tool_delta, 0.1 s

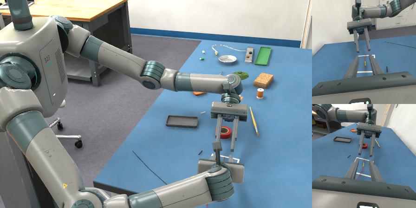R 181 727 843, 22 43 88, 97 0 -24, 40. L 199 725 902, -24 47 -85, -96 1 27, 40. Base. Camera 787, -3 51 86, 100 5 0

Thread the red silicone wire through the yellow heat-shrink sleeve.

R525499464500500500500 L523501463500500500500 B500500500
